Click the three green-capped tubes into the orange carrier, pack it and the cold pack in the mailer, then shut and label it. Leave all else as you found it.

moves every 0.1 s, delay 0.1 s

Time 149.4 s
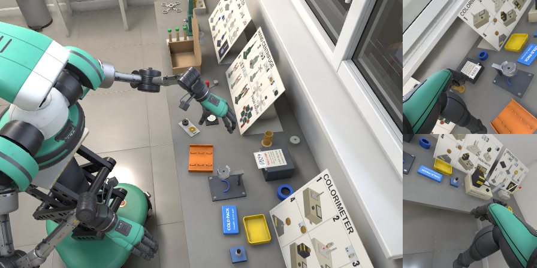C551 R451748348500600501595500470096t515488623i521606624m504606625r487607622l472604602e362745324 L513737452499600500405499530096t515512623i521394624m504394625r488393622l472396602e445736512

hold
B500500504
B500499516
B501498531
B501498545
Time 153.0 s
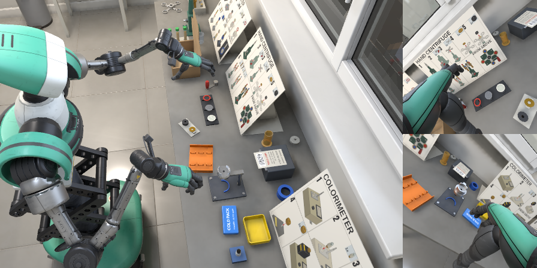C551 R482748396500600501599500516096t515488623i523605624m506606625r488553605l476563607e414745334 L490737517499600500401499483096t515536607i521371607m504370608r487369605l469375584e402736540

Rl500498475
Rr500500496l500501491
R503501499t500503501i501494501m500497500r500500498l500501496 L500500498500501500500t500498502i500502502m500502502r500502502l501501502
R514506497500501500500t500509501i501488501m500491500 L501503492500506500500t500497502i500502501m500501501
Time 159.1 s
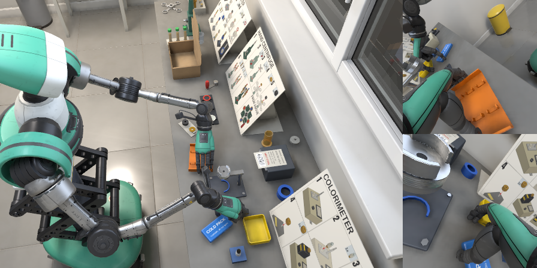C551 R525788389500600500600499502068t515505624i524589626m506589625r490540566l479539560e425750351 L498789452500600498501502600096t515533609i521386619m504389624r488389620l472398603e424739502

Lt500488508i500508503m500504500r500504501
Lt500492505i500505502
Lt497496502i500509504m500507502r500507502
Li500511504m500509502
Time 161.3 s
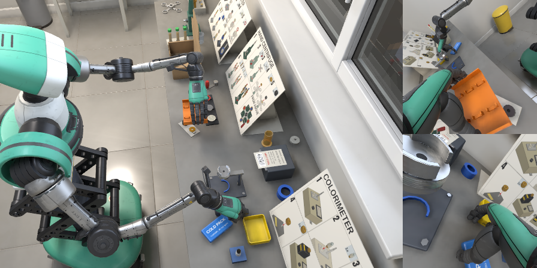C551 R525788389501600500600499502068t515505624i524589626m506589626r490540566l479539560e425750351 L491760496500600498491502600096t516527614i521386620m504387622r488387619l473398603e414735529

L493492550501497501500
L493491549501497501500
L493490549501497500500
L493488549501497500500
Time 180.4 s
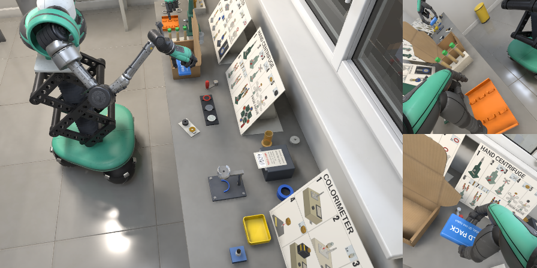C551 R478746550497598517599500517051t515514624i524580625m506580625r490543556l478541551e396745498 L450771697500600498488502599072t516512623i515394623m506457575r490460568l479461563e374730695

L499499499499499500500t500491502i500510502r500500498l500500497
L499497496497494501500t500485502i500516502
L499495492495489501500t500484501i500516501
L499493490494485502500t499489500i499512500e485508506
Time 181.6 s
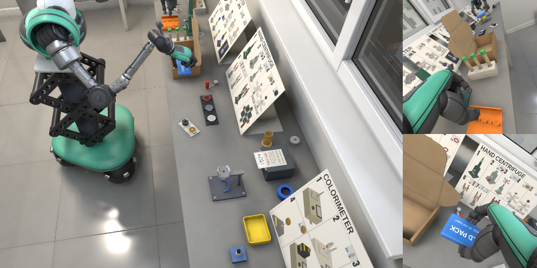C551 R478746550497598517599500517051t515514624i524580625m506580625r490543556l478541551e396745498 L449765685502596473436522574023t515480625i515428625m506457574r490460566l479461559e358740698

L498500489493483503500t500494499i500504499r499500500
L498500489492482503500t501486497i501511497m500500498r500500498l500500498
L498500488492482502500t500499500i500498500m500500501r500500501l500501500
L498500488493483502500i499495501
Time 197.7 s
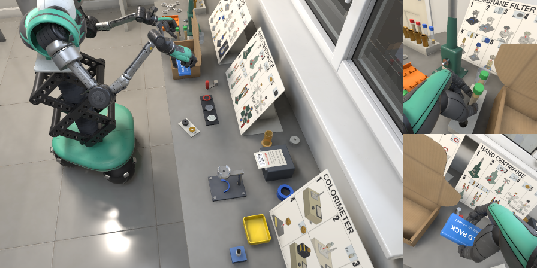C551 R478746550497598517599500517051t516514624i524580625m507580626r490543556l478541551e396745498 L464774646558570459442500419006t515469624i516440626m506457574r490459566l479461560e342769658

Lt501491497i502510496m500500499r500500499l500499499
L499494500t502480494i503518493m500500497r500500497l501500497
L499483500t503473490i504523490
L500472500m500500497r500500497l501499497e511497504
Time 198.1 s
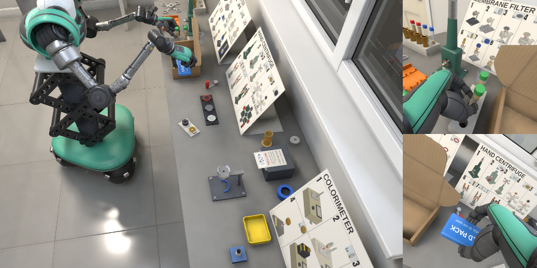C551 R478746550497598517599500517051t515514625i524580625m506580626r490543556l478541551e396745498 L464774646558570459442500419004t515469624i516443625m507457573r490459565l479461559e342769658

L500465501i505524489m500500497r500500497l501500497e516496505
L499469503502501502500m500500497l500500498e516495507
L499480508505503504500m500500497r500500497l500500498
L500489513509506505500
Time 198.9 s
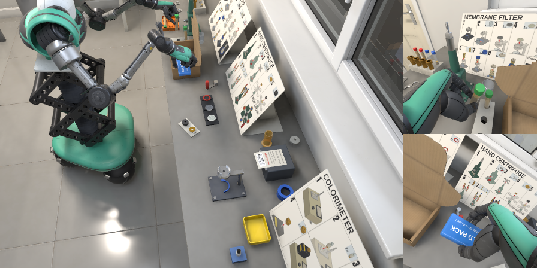C551 R478746550497598517599500517051t515514625i524580625m506580626r490543556l478541551e396744498 L463757655544584468432508427003t515467624i516443625m507456566r491460558l479460553e353764668

L499496520514509508500
L500498520514509508500
L500499519514508508500m500499499r500499499l500499499
L499499519514508508500
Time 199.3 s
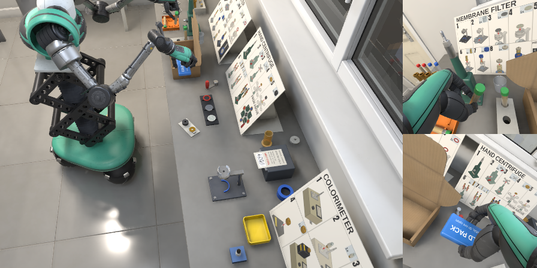C551 R478746550497598517599500517051t515514625i524580625m506580626r490543556l478541551e396744498 L462757664530594482422513439003t515467624i516443625m507456563r490459557l478459552e357758677

L499498519514509508500
L499499519514509508500
L499499519513508508500
L499499519513508508500
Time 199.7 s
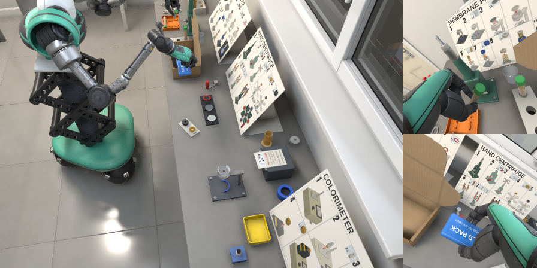C551 R478746550497598517599500517051t515514625i524580625m506580626r490543556l478541551e396744498 L461756673516599499413514452003t515467624i516443625m507455563r490458556l478458551e360752684

L499500519514508507500
L499503520514508507500
L499506519514508508500
L499512519514509508500
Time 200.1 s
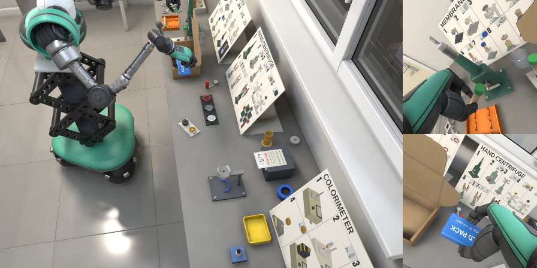C551 R478746550497598517599500517051t515514625i524580625m506580626r490543556l478541551e396744498 L460757683506598518407512466003t515467624i516443625m507455563r490458556l478458551e361747689

L499520519514509508500
L498528519514508507500
L498533519514508507500
L499532516512507507500
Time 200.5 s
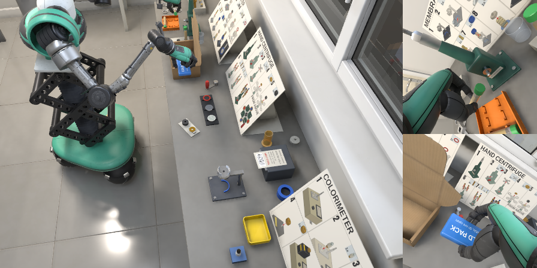C551 R478746550497598517599500517051t515514625i524580625m506580626r490543556l478541551e396744498 L460765691498593536403506479003t515467624i516443625m507455563r490458556l478458551e359745693

L499526512509506505500
L499516508506504503500
L499507504
hold
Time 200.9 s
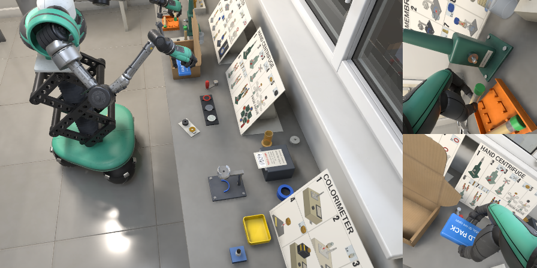C551 R478746550497598517599500517051t515514625i524580625m506580626r490543556l478541551e396744498 L459777697494587550401500488003t515467624i516443625m507455563r490458556l478458551e357745694

hold
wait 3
L500498499
hold
hold
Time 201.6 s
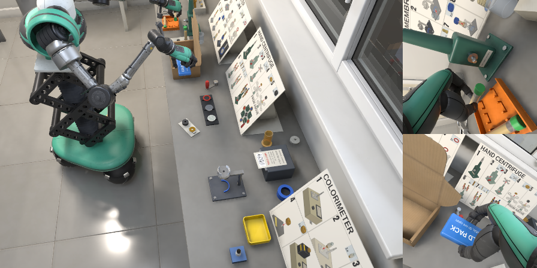C551 R478746550497598517599500517051t515514625i524580625m506580626r490543556l478541551e396744498 L459776697494587549401500488003t515467624i516443625m507455563r490458556l478458551e357745694

Rt500518497
hold
L500501500t504471488i505527487r500499499
L501509501500501500500t504469486i506530485
L501517502t504468485i506530484
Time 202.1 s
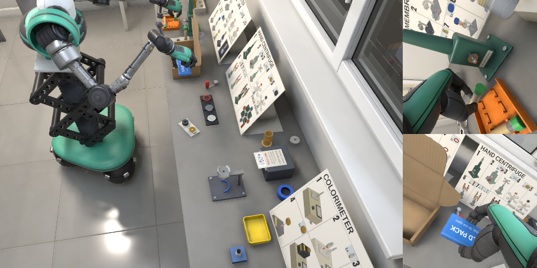C551 R478746550497598517599500517051t515514624i524580625m506580626r490543556l478541551e396744498 L459776697494587549401500488003t515467624i516443625m507455563r490458556l478458551e357745694

L501519501500501500500
L500518500
L500514500497500500500e498500501
L499508501493500499500
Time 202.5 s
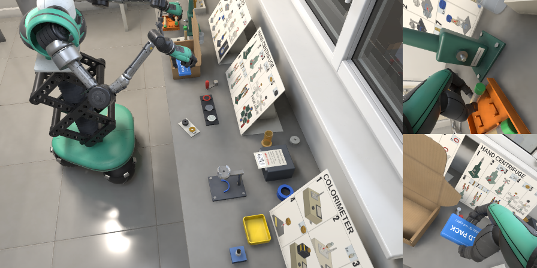C551 R478746550497598517599500517051t515514624i524580625m506580626r490543556l478541551e396744498 L459784698495587549401500489002t515467624i516443625m507455563r490457556l478458551e356746693

L499504503488500499500
L499504504484500499500
L499504504482500499500
L499504504482501499500
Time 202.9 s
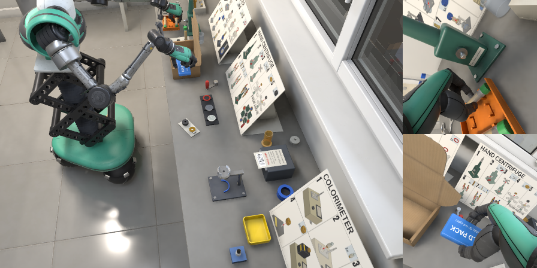C551 R478746550497598517599500517051t515514624i524580625m506580626r490543556l478541551e396744498 L459786698497594535401500489002t515466624i516443625m507455563r490457556l478458551e354745694

L499505504482501499500
L499505505482500499500
L499505504485500499500
L499505503489500499500
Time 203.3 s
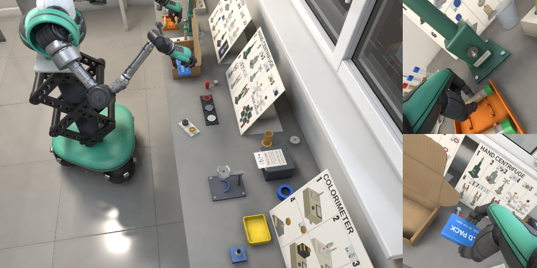C551 R478746550497598517599500517051t515514624i524580625m506580626r490543556l478541551e396745498 L459786698499599510401500490002t515466623i516443625m507455563r490457556l478458551e352744696

L499506502494500500500
hold
hold
L499503501t505466483i507535480
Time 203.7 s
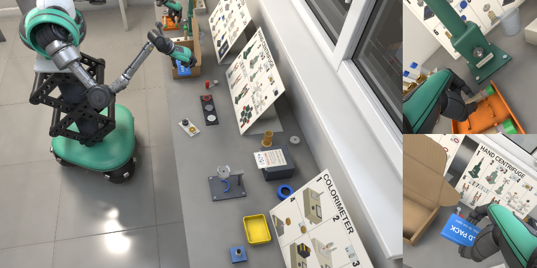C551 R478746550497598517599500517051t515514624i524580625m506580626r490543556l478541551e396745498 L459786698501600501401501490002t515466623i516443625m507455563r490457556l478458551e351744696

L499501502t506463481i508537478
L499504502i508537477
L499507501499500500500t506463480
L499511500
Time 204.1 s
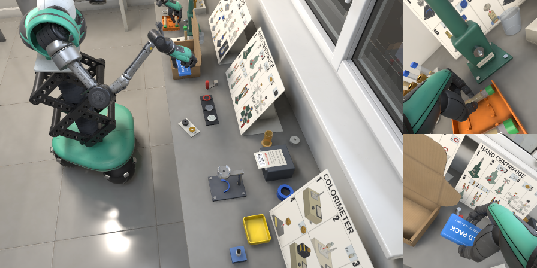C551 R478746550497598517599500517051t515514624i524580625m506580626r490543556l478541551e396745498 L459786699501600501401501490002t515466624i516443625m507455563r490457556l478458551e351744697

L499514500
L499515500
Lt505463481i509538476
hold
hold
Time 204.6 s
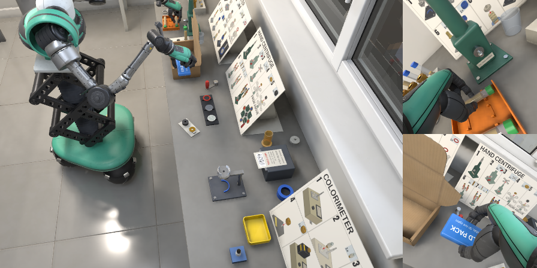C551 R478746550497598517599500517051t515514624i524580625m506580626r490543556l478541551e396744498 L460786699502600500401502489002t515466623i516443625m507455563r490457556l478458551e351744696

L499508501t502480493i504521491
L499502501t501500500i500501500
L499500501t500501500i500499500
L499496500t500501500i500499500
L499484500t500501499i500498499
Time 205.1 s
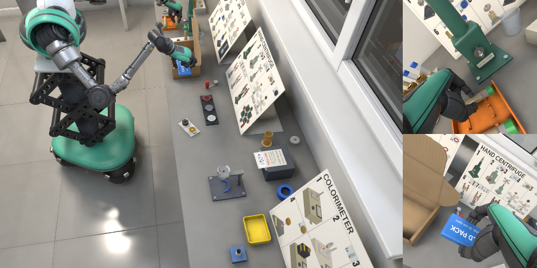C551 R478747550497598517599500517051t515514624i524580625m506580626r490543556l478541551e396745498 L460786699500600500401500490005t516468624i516442626m507455563r490457556l478458551e351744697

L499472500t500502499i500498499
L495471496498498499500t500507500i499491500m500500503r500501504l500501503
L491476490496495498500t499505501m500501504r500501503
L486481483493491496500t500503501m500501508r500502507l501502506
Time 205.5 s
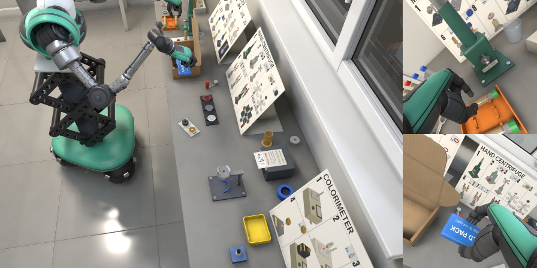C551 R478746550497598517599500517051t515514624i524580625m506580626r490543556l478541551e396744498 L459776698501600499401501488009t515471623i516438625m507455563r490458556l478458551e351742699

L483484477490488494500t500501501r500501504l500501503
L484488474488487494500l500500503
L489492473488487494500m499500502r500500502l500500502
L496496474488487494500m499500502
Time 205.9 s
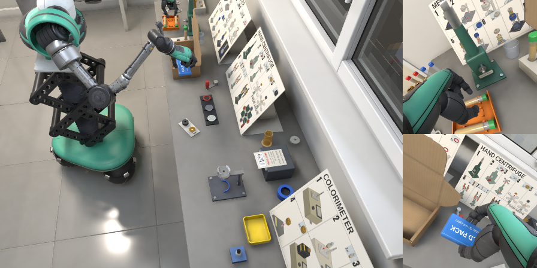C551 R478746550497598517599500517051t515514624i524580625m506580626r490543556l478541551e396744498 L453769688510599486404506472015t515474624i515432626m507457571r490459562l478460556e343744698

L501500474488487494500m500500502r500500502
L503501474488487493500m500500502r500500502l501500501
Rt502518497i499493500m500490497 L503500474488487493500
L502500475488487494500
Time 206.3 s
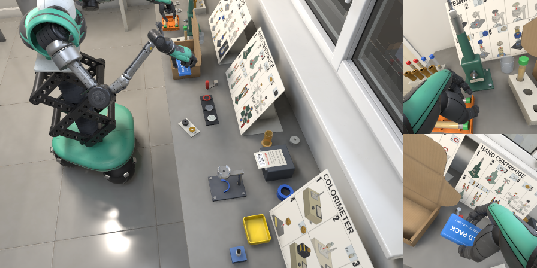C551 R478746550497598517599500517051t515514624i524580625m506580626r490543556l478541551e396744498 L453768676524593473412509452015t515474624i515432626m506457573r490459565l478460558e340752692

L503501474488487494500l500501501e497518477
L506501474488486493500
L510501475488486493500
L517501475488487493500
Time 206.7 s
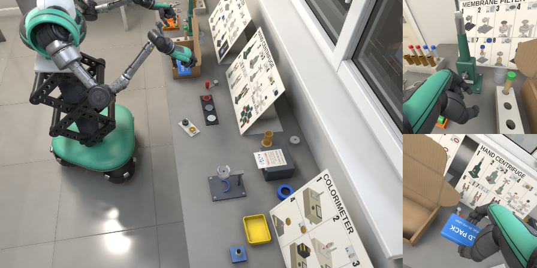C551 R478746550497599517599500517051t516514624i523580626m506580625r490543556l478541551e396745498 L456768664540584463425507434015t515474624i515432626m506457573r490459566l479461559e339760681

L522500477489488494500
L521500481491490495500
L517500487493492496500
L509500493496495498500
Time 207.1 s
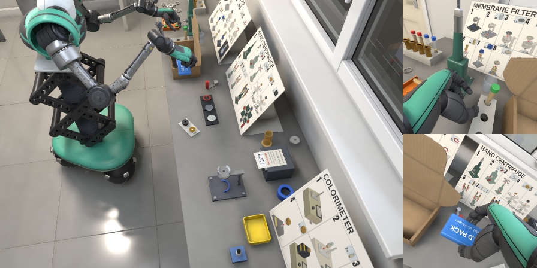C551 R478746550497599517599500517051t516514624i523580626m506580625r490543556l478541551e396745498 L465768655554573459438502421015t515474624i515432626m506457573r490459566l479461560e345766667

L502500498
hold
hold
Rt500518497i500492499m500490498
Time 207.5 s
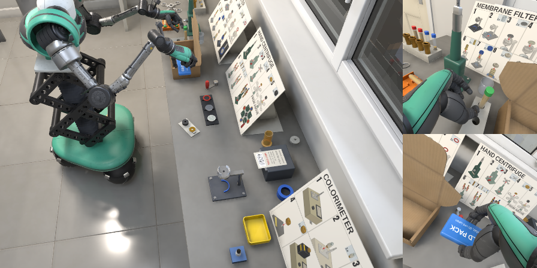C551 R478746550497599517599500517051t516514624i523580626m506580625r490543556l478541551e396745498 L467768653558571459442500419015t515474624i515432626m506457573r490459566l479461560e346767663

L500499500
L504504497t500501500i500499500
L511512492
L515515489
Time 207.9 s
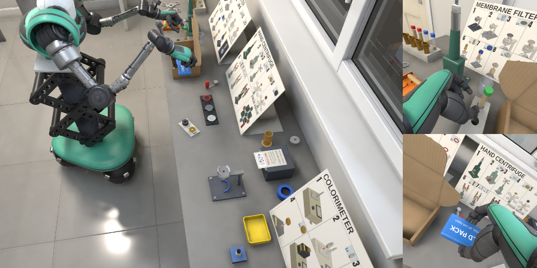C551 R478746550497598517599500517051t515514624i524580626m507580625r490543556l478541551e396745498 L468770652558571459442500419016t515475624i515431626m506457574r490459566l479461560e347767663

L516512488
L512506491
hold
hold
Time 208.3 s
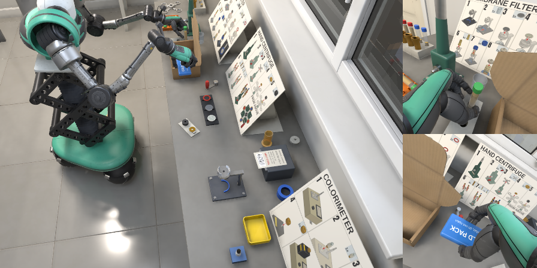C551 R478746550497598517599500517051t515514624i524580626m507580625r490543556l478541551e396745498 L474774648557571459442500419017t515475624i515431626m506457574r490459566l479461560e351767659

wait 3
Lt500497500i500503500
Lt500495500i500506500
Lt500495500
Lt500496500i500506500
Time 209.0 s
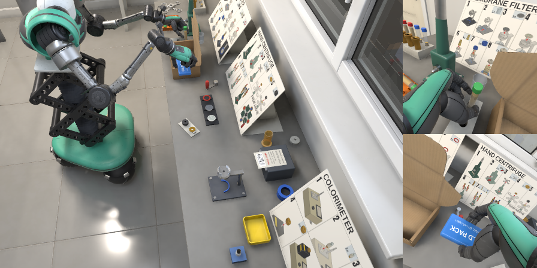C551 R478746550497598517599500517051t515514624i524580626m507580625r490543556l478541551e396745498 L474774648558571459442500419013t515473624i515433626m506457574r490459566l479461560e351767659

Lt500496500i501506500
Lt500496500i501506500
Lt500496500i501506500
Lt500496499i500506498
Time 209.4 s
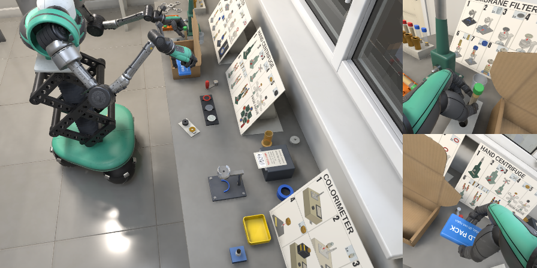C551 R478746550497598517599500517051t515514624i524580626m507580625r490543556l478541551e396745498 L474774648558571459442500419005t515469624i516440626m506457574r490459566l479461560e351767659

Lt501486495i502515494m500500498r500500498l500499498
Lt502477491i504522490m500500497r500500497l501500497
Lt503474489i505523489m500500497l501499497
Lt503474490i505524489m500500497r500500497l501499497
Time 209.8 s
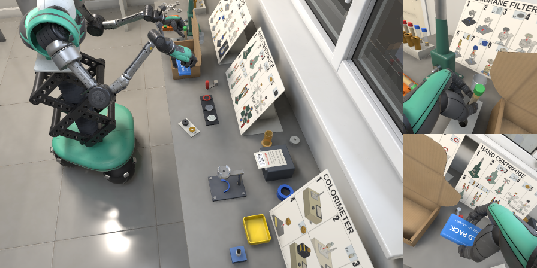C551 R478746550497598517599500517051t515514624i524580626m507580625r490543556l478541551e396745498 L474774648558571459442500419003t515468624i516443625m506457572r490459564l479461558e351767659

Lm500500497r500500497
Lm500500497l500500498
Lm500500497r500500497l500500498
hold
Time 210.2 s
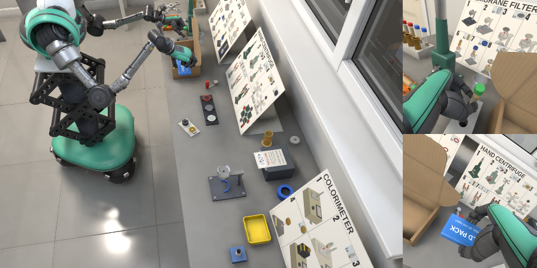C551 R478746550497598517599500517051t515514624i524580626m507580625r490543556l478541551e396745498 L474774648558571459442500419002t515467624i516443625m506456568r490460560l479460554e351767659

L500498500m500500497r500499497l500499498
L500488500
L500477501m500500497l500499498e507497506
L499468501m500499498r499499499
L498466501501501501500
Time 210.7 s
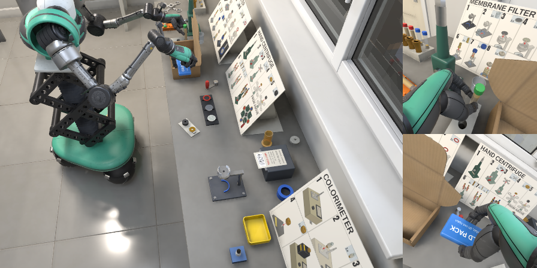C551 R478746550497598517599500517051t515514624i524580626m507580625r490543556l478541551e396745498 L474769648558571459442500418003t515467624i516443625m506456565r490459557l478459552e353766660

L497474505504503502500
L496485510507505504500m500499499r500499499
L494491514510506506500
L493492517512508507500
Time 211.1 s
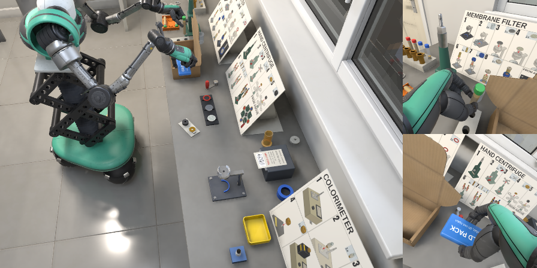C551 R478746550497598517599500517051t515514624i524580626m507580625r490543556l478541551e396745498 L473759650554575461439502421003t515467624i516443625m506455563r490458556l478459551e358764663

L492493519513509508500
L491494520514508508500
L491496519514508508500
L492497518514509508500
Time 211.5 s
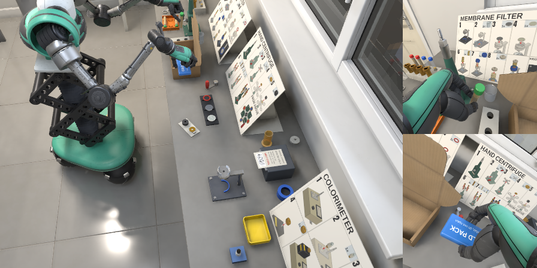C551 R478746550497598517599500517051t515514624i524580626m507580625r490543556l478541551e396745498 L469756659540587471429509430003t515467624i516443625m507454563r490457556l478459551e360759672

L492498519514509508500
L491499519514508508500
L491499519514508507500e499487520
L492499519514509508500e499486520
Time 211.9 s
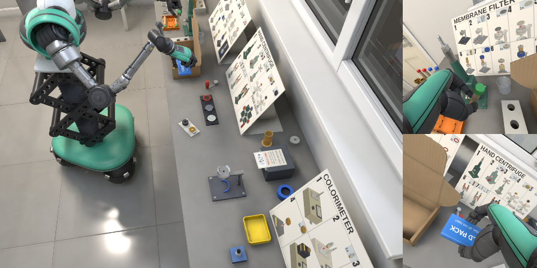C551 R478746550497598517599500517051t515514624i524580626m507580625r490543556l478541551e396745498 L465756667526596486420514442003t515467624i516443625m507454563r490457556l478459551e360755681

L492499518513509508500
L491499518513508508500
L491500518514508508500
L491501518514508508500
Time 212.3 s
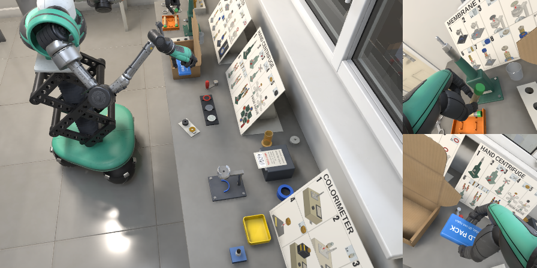C551 R478746550497598517599500517051t515514624i524580626m507580625r490543556l478541551e396745498 L460756676514599504411514456003t515467624i516443625m507454563r490457556l478459551e360749688

L491504518514508508500
L491508518514509507500
L491516518514509507500
L491524518514508508500
